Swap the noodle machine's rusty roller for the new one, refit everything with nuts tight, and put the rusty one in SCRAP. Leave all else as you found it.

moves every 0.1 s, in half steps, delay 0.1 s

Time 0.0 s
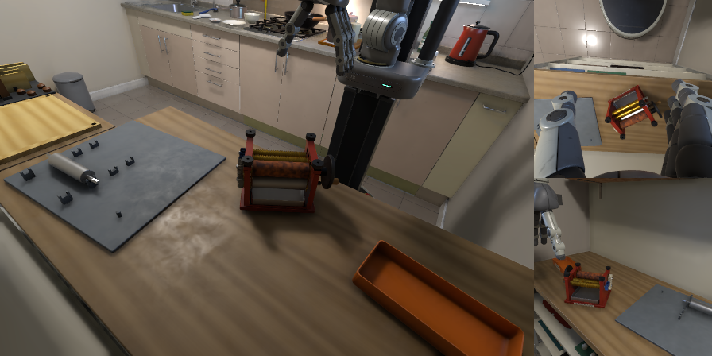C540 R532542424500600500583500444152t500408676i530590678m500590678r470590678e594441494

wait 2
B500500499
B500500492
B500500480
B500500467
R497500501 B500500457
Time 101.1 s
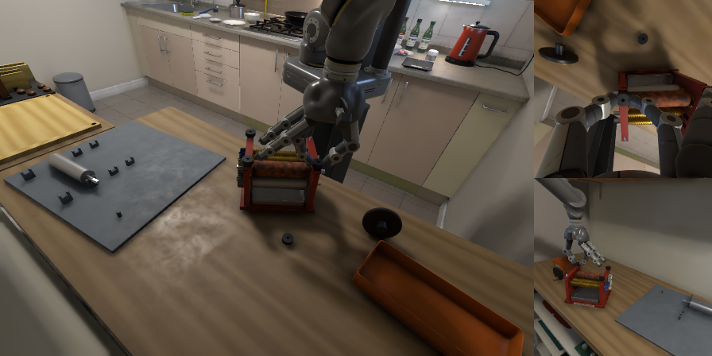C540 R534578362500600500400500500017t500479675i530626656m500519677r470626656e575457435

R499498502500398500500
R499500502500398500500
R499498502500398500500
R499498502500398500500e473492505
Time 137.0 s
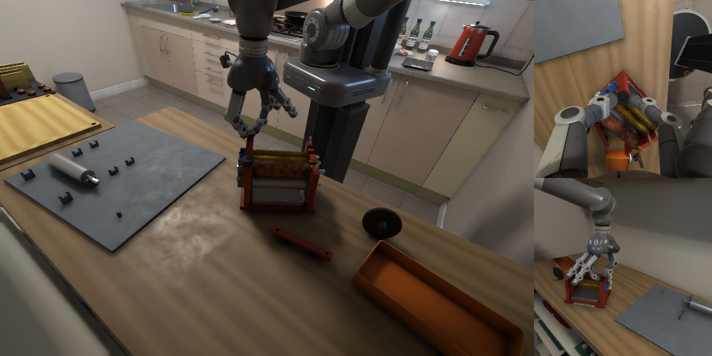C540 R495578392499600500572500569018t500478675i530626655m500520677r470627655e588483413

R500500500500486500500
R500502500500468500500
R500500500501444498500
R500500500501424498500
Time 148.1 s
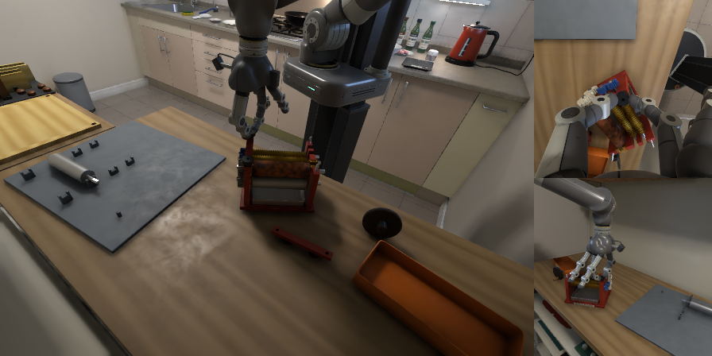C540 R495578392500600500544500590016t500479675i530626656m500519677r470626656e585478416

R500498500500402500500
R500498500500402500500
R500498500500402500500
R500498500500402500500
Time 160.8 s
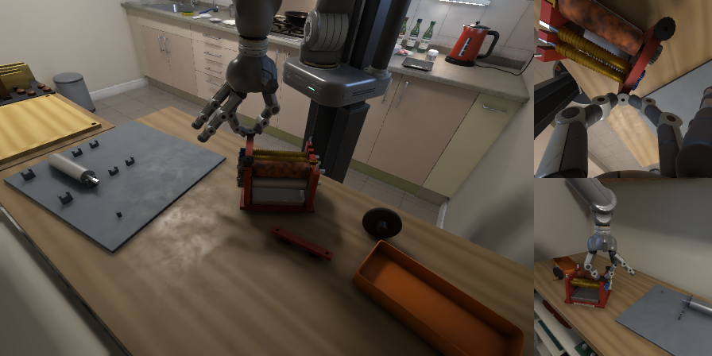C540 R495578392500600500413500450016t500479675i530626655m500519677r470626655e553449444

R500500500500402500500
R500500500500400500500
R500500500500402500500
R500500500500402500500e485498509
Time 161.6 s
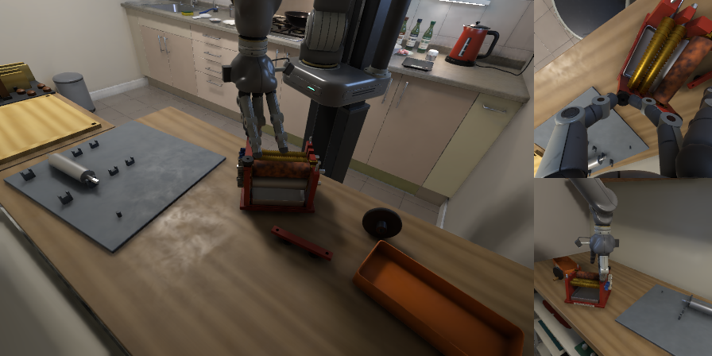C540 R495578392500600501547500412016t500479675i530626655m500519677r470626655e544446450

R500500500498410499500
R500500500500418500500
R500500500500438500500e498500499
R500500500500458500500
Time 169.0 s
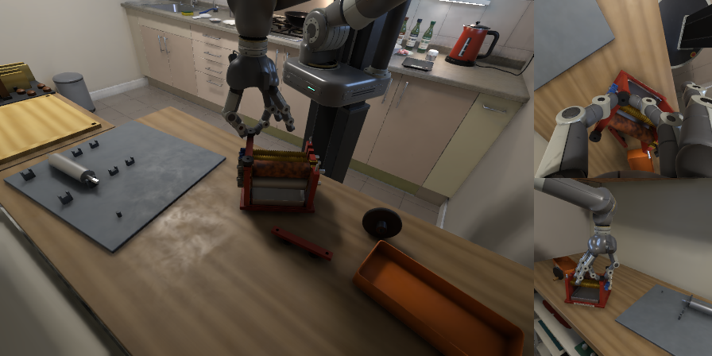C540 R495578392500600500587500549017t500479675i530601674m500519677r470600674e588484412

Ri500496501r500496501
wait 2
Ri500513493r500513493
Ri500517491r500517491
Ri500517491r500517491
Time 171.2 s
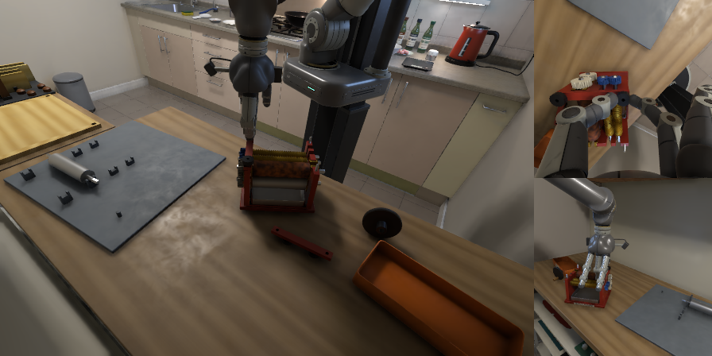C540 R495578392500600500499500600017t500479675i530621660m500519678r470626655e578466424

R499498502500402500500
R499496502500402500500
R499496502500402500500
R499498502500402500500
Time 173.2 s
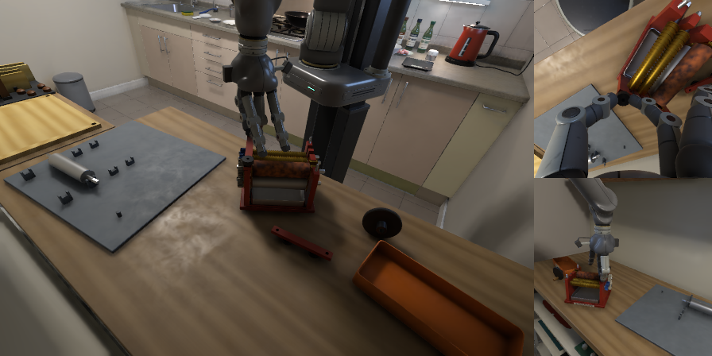C540 R495578392500600500549500413017t500479675i530621660m500519678r470626655e543446451

hold
hold
R500494500500488500500
R500494500500470500500
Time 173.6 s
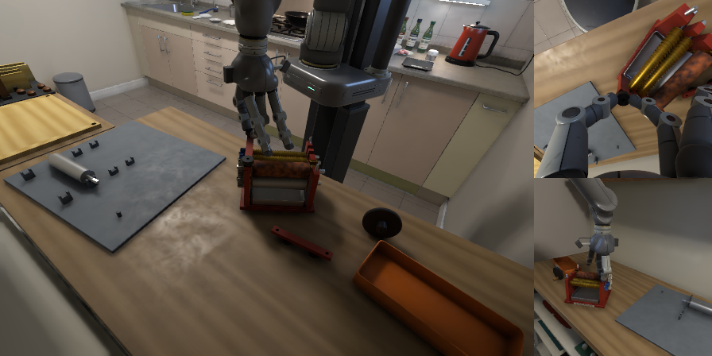C540 R495578392500600500554500416017t500479675i530621660m500519678r470626655e543446451

R500494500500452500500
R500494500500440500500
R502494501500434500500
R502494501500434500500
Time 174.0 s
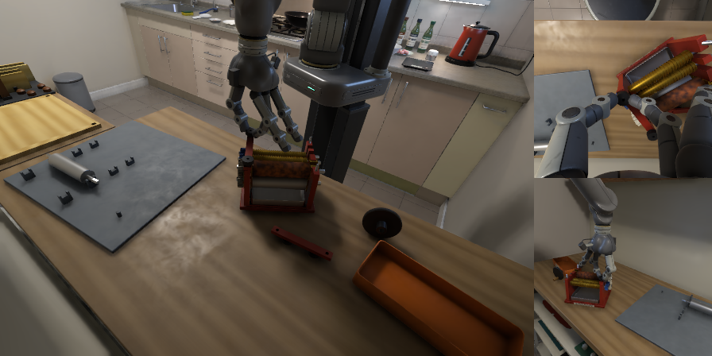C540 R495577392500600500583500444017t500479675i530621660m500519678r470626655e542446452

R500494500500448500500
R500496500500464500500
R502500501500482500500
hold
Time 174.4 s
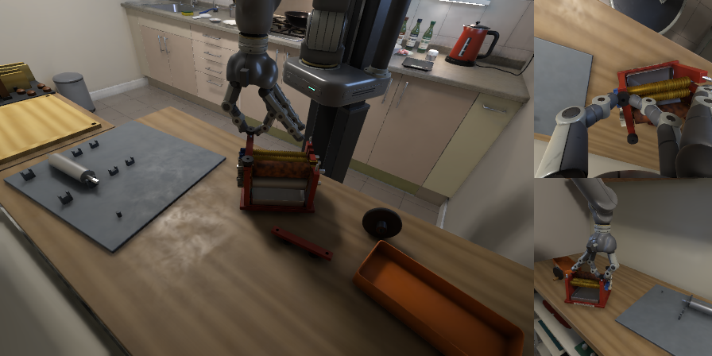C540 R495577391500600500597500476016t500480675i530621660m500519678r470626655e540445453

hold
hold
hold
R500502500
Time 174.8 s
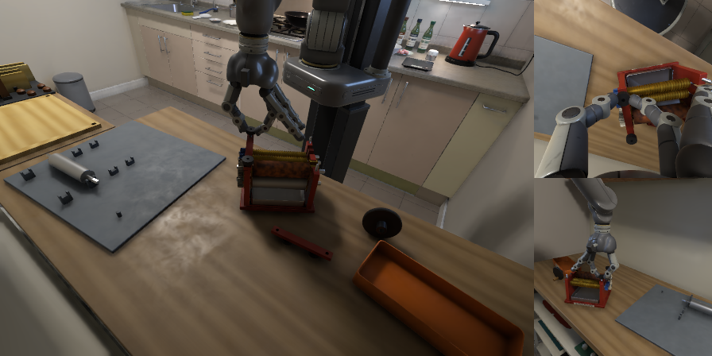C540 R495577392500600500597500477016t500480675i530621660m500520678r470626655e540445454

hold
hold
hold
R499488502
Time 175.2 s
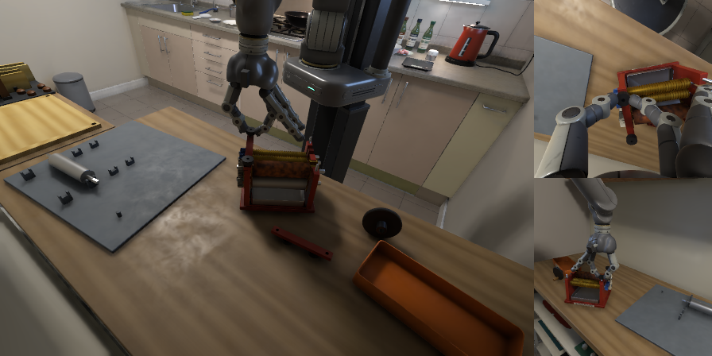C540 R495577392500600500597500476016t500480675i530621660m500519678r470626655e540445454

R497476501501504498500
R492474503500526500500
R482480505500550500500e510498502
R474486508500572500500
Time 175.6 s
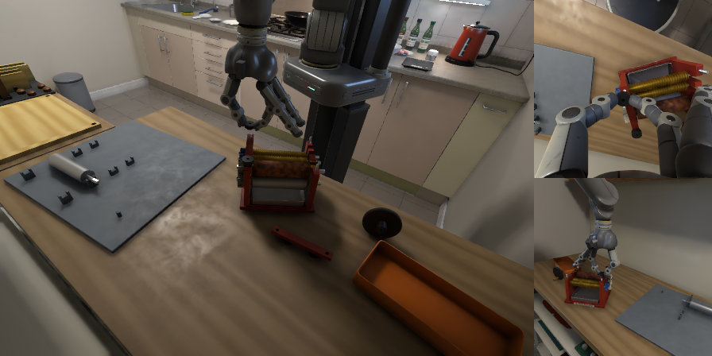C540 R493572392500600500593500463016t500480675i530621660m500520678r470626655e541445456

R471492511500588500500
R468494512500594500500
R468496512500596500500
R468498512500596500500
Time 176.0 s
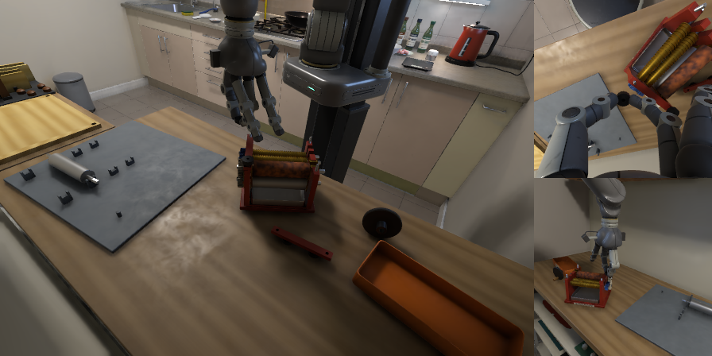C540 R487571394500600500549500413016t500480675i530621660m500520678r470626655e541445455

R467498509500596500500e505506480
R467498509500596500500e506508477
R469500510500596500500e504508478
R468502512500596500500e503510475
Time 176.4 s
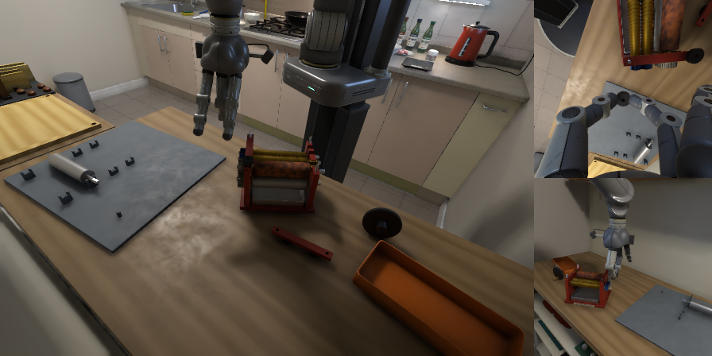C540 R479570396500600500476500403016t500480675i530621660m500520678r470626655e542446451

R466504513500596500500
R468508512500596500500
R469514510500596500500
R469522510502596501500
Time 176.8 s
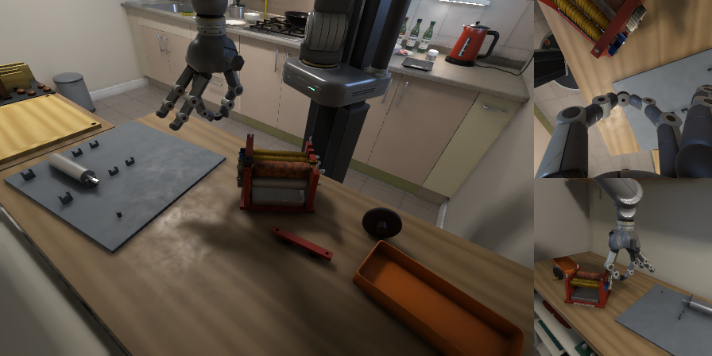C540 R472572399501600500416500446016t500480675i530621660m500520678r470626655e542449444

R466532511502596501500e505532441
R468550512499594502500e503542431
R471568511499590502500
R476584509499570502500
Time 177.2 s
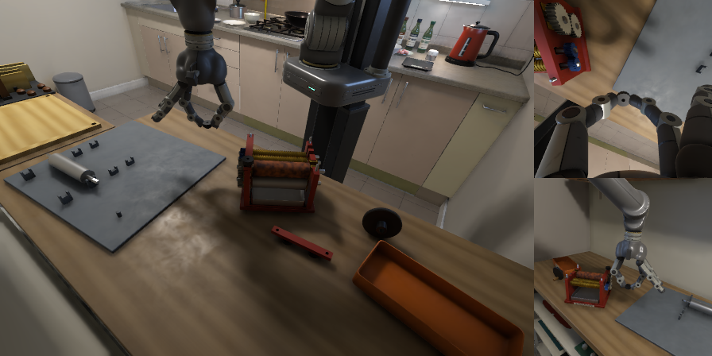C540 R465581401500600500401500517016t500480675i530621660m500520678r470626655e543456431

R482594505499548502500
R491590505499526502500
R498578504499510502500
R502556501
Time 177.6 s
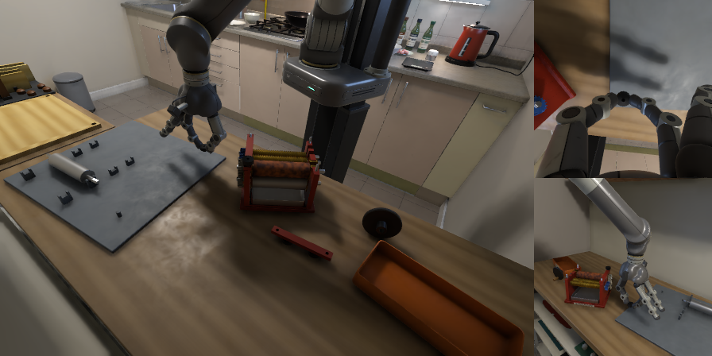C540 R462601402500600501412500548016t500480675i530621660m500520678r470626655e538468417

R503538499
R500526500
R500520500
R500510500
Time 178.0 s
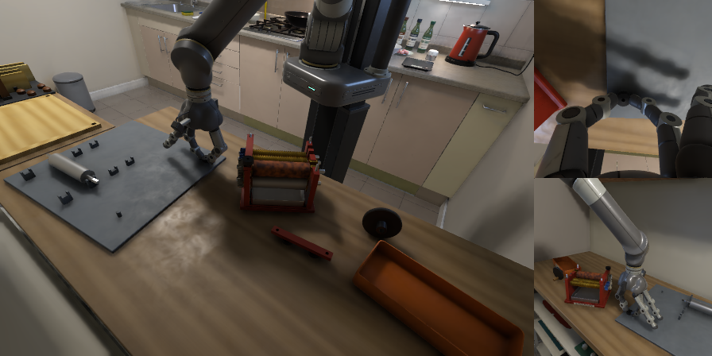C540 R462609402500600500412500548016t500480675i530621660m500520678r470626655e534473414

hold
hold
Rt500520491i500505496m500467484
Rt500507497i500502499m500488496
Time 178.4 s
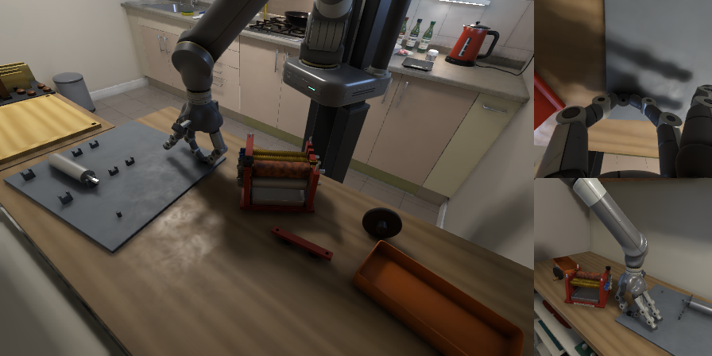C540 R462610403500600500412500548016t500480675i530621660m500520678r470626655e534474413

Rt500499500i500499500m500501500
R500500500t500498500i500498502m500502500
Rt500497500m500503500
Rt500496500m500503500
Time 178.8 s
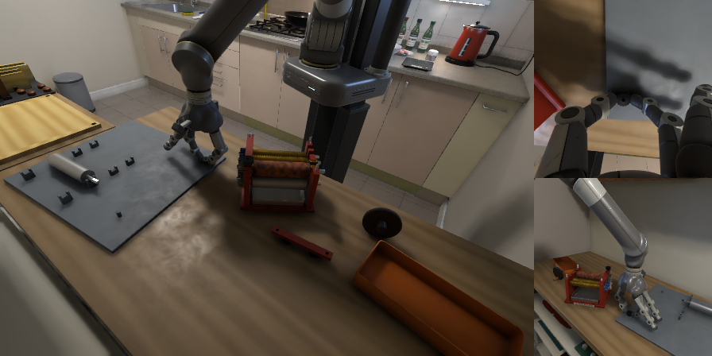C540 R462610402500600500412500548022t500477675i530619662m500522678r470626655e534474413

Rt500493500i500503497m500506500r500499501
Ri500503497m500507499
Ri500504497
Rm500502500r500499501
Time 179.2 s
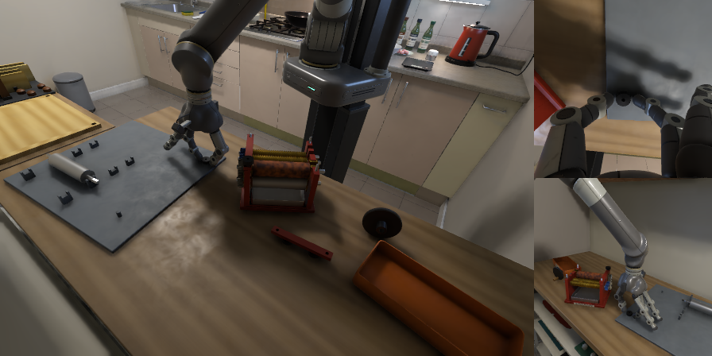C540 R462610402500600500412500548033t500471675i530620662m500528678r470626656e534474413

R500498500
R500484500m500499501
R500468500e514488508
R500452500i500501499m500499500e519480515
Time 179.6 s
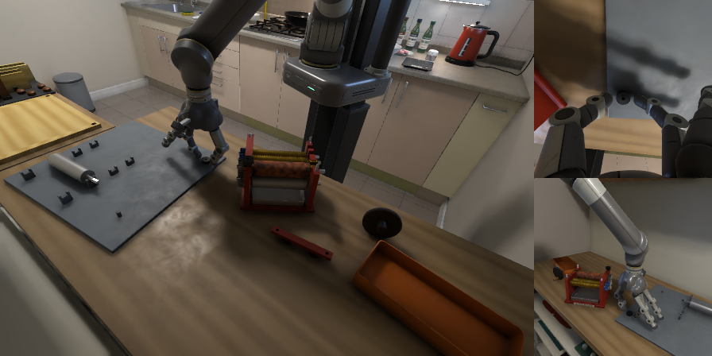C540 R462608402500600500412500548036t500470675i530624658m500529678r470625657e534473414

R500444500e519474522
R499450502e516478518
R500462500
R500480500
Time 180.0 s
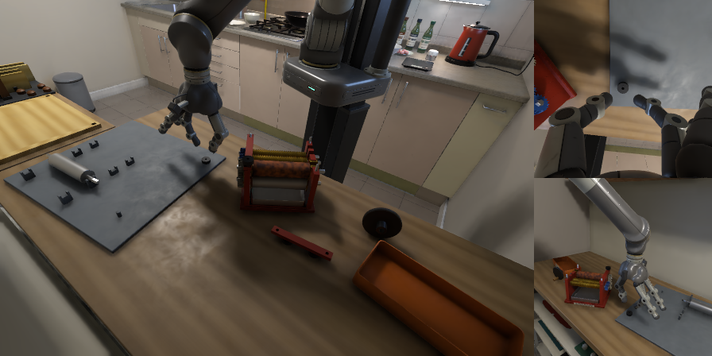C540 R462597403499600500412500548035t500470675i530625657m500528678r470625657e539468418

R500494500
hold
hold
Rt500491500m500508500
Rt500483500m500517500
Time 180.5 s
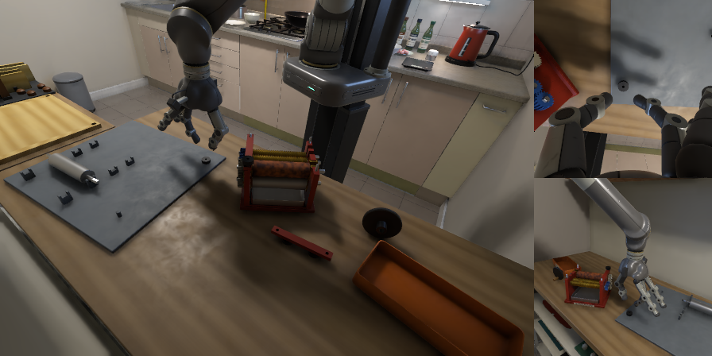C540 R462595402500600500412500548035t500470675i530625657m500528678r470625657e539467419

Rt500476500m500524500
Rt500473500m500527500
Rt500472500m500527500
Rt500473500m500527499
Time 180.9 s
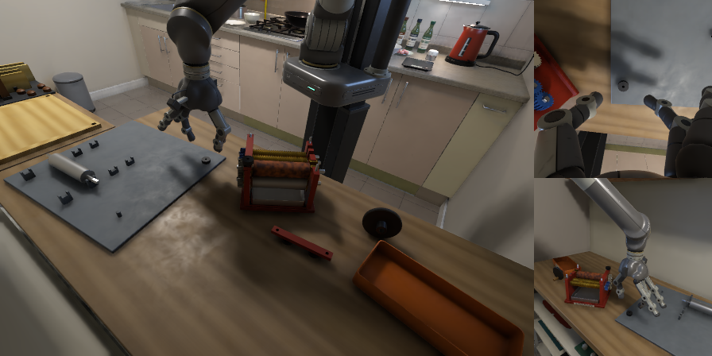C540 R462595402500600500412500548079t500449676i530625657m500551679r470625657e539467419

Rt500471500m500527499
Rt500477501m500522500
Rt500485500
Rt500494500m500505500
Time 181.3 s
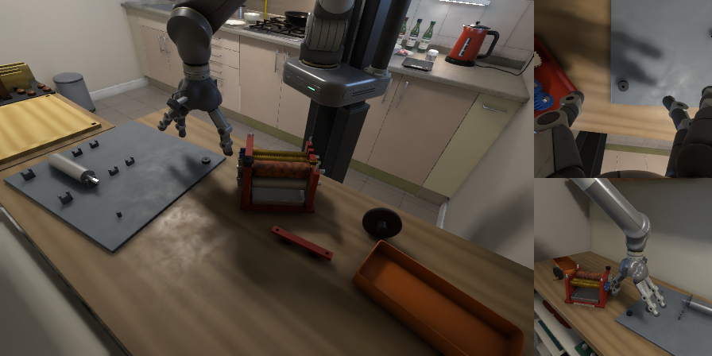C540 R462595402500600500412500548146t500416677i530625657m500585678r470625657e539467419

R500492500t500512500m500488500
R500478500t500509499m500488500
R503460497500504500500t500509498m500490499
R509442491500510500500t500506498m500490499
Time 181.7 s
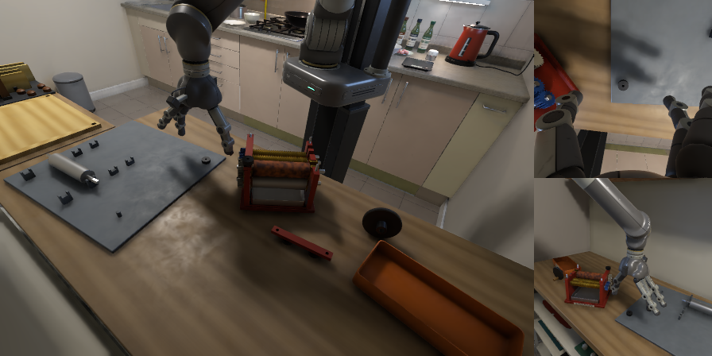C540 R462593402500600500412500548137t500420678i530625657m500580679r470625657e540466420

R516430479501520498500t500506499m500489499
R527428464501532498500t500506500m500489500
R539438450500546500500t500507500m500488500
R550452439500558500500t500507500m500487500e565516484
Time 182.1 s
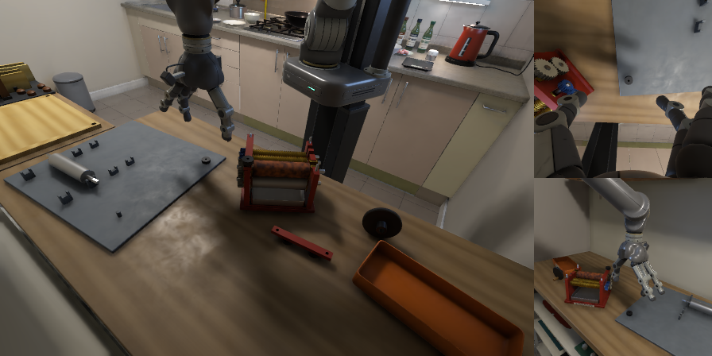C540 R466578398500600500421500561118t500426676i530625657m500568678r470625657e548461424

R556468431501566498500t500508500m500488500
R558482426501570498500t500508500m500488500
R560494426500570500500t500508500m500488500
R560500426500570500500t500509500m500488500
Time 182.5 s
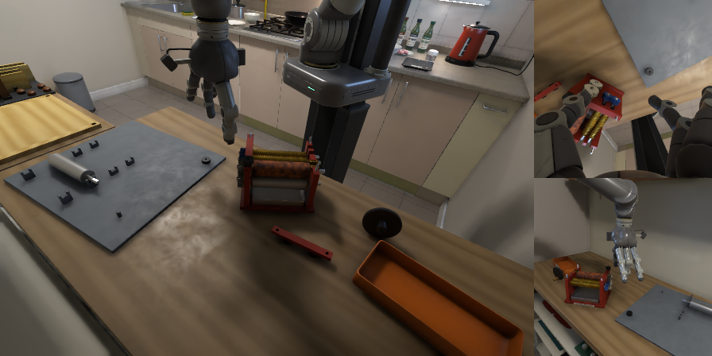C540 R477570383500600500460500592096t500434676i530625657m500554678r470625657e563466419

R557500429500568500500t500509500m500488500
R552500436501560498500t500510500m500488500
R543502449499548497500t500510500m500488500
R529502465498536499500t500509500m500489500
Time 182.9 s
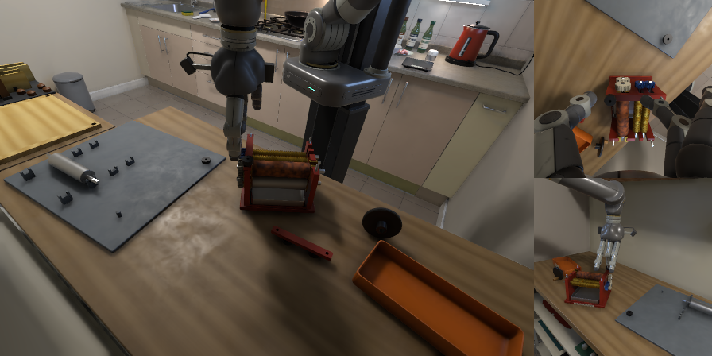C540 R490570368500600501511499599072t500443676i530625657m500539678r470625657e575478412

R515500481498520499500t500511500m500495500
R506500492498508499500t500512500m500496500
Rt500512500
Rt500512500
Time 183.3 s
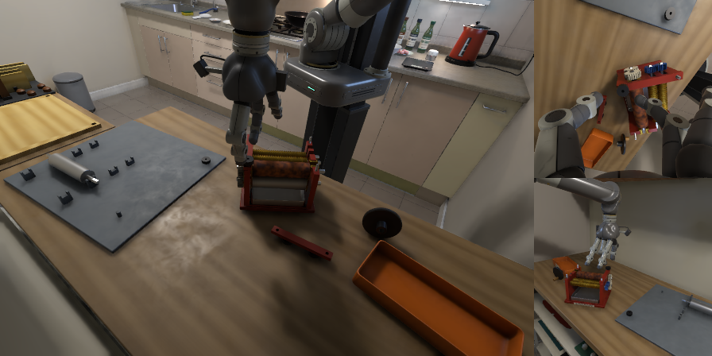C540 R495570362500600500529500596052t500455676i530625657m500530678r470625657e579483410

Rt500501500m500498500
Rt500507498i500497503m500488497r500498502
Rt500504499i500500501m500500501r500499500
Rt500506500m500502501
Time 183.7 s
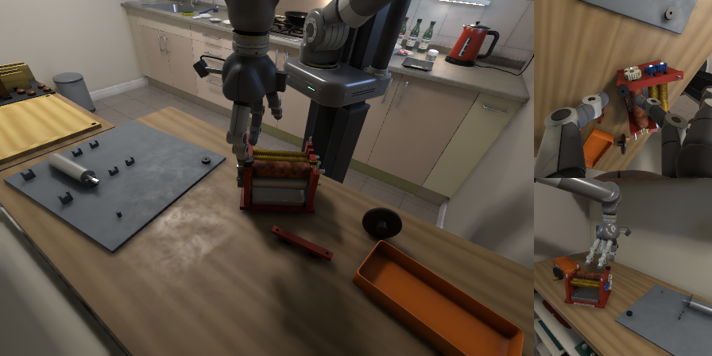C540 R495570362500600500529500596039t500463676i530624657m500526677r470625657e579482410

Ri500501499r500501499
Rt500503500
Rt500502500r500503497
R500502500500506500500i500502498r500504496
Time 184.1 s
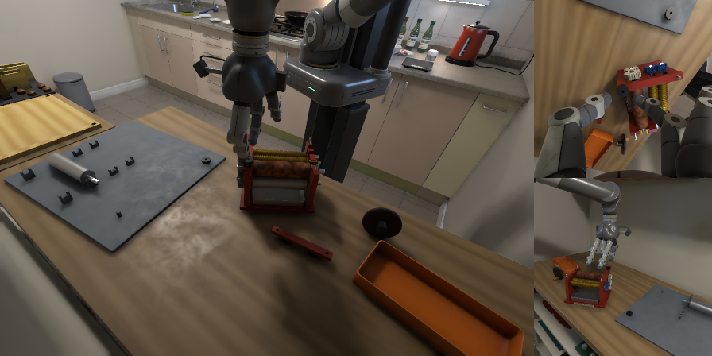C540 R495570362500600500529500596035t500468676i530623658m500527678r470621660e579482410

R500508500500516500500r500504496
R500514500500526500500
R500520500500536500500e514538480
R499522502500538500500
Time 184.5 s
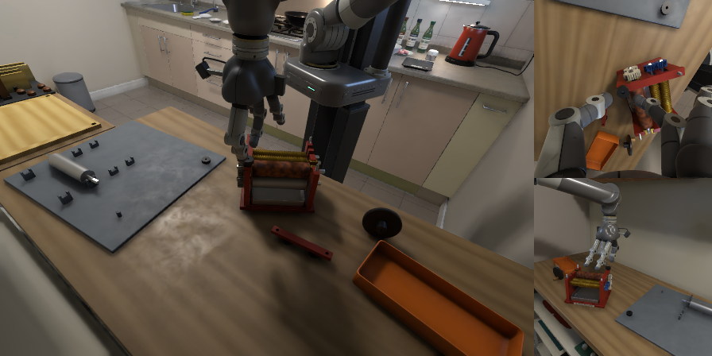C540 R495572362500600500540500592034t500470676i530623659m500527678r470621660e580485408

R498520499500532500500
R497518501500526500500
R499516502500522500500
R502510501500516500500
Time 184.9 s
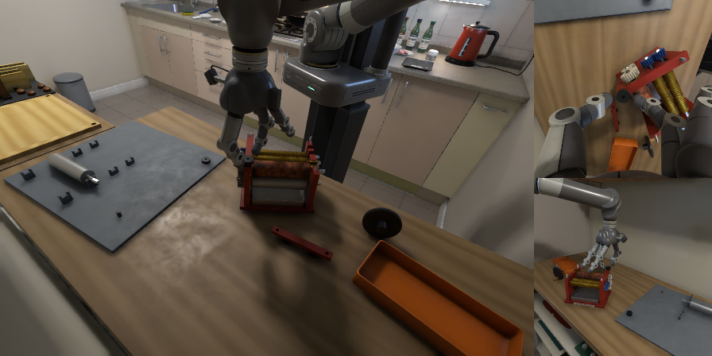C540 R494577362500600500562500579034t500470676i530623659m500527678r470621660e582493405

R500504500500508500500
hold
R500500500
hold
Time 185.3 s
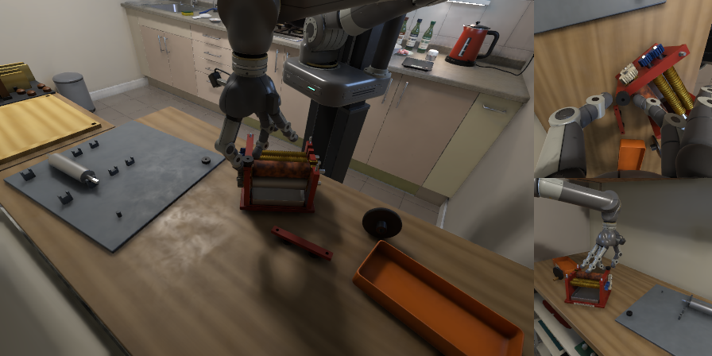C540 R494578362500600500568500574034t500470676i530623659m500527678r470621660e583495404

hold
Rt500504500i500502498m500495500r500504497
Rt500505500m500494500
hold
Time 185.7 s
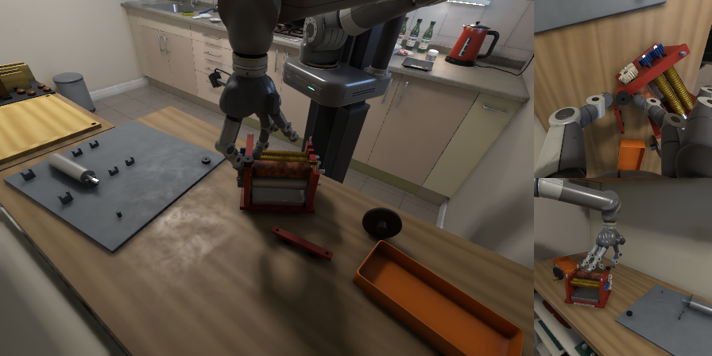C540 R495578362500600500568500574033t500470676i530623659m500527678r470622660e583495404

Rt500505500m500494499
Rt500505500m500494499
Rm500499499
Rt500504498i500502498m500491497r500499501
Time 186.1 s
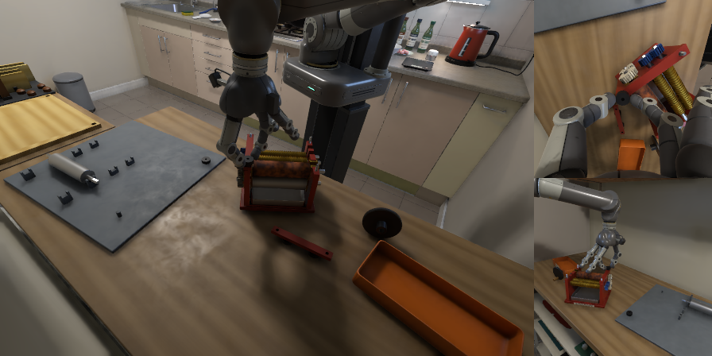C540 R495578362500600500568500574022t500476676i530622659m500521678r470625657e583495404

Rt500515494i500499501m500475489r500494505
Rt500524489i500495504m500461480r500493506
Rt500527487i500492506m500458476r500493506
Ri500491507m500458477r500492506
Ri500492506r500492506
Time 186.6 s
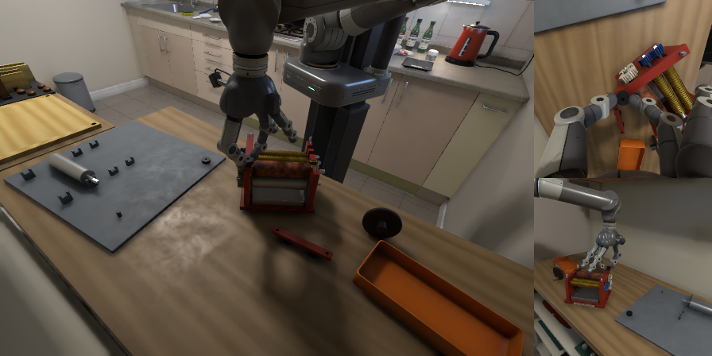C540 R495578362500600500568500574018t500478675i530617664m500519677r470619662e583495404

Ri500492505r500492506
Rr500492505
Ri500495503r500492505
Ri500508494r500509493
